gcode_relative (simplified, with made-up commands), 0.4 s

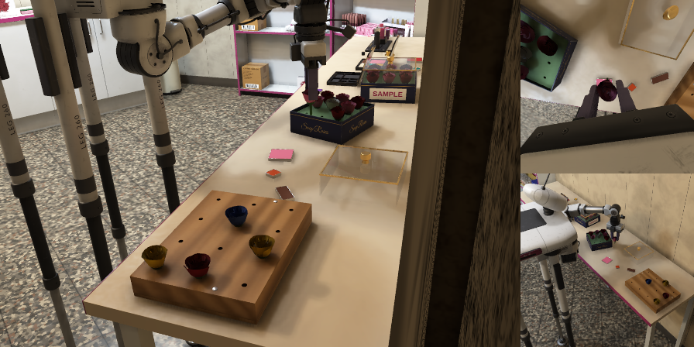R 633 92 168, 1 0 -100, 53 -85 1, 32. Base. Camera 1050 -928 510, -43 78 -44, 89 46 -6

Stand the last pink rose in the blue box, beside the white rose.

G91 G1 X-19.7 Y94.7 Z-0.1 A-0.2 B0.0 C0.0 S28.7
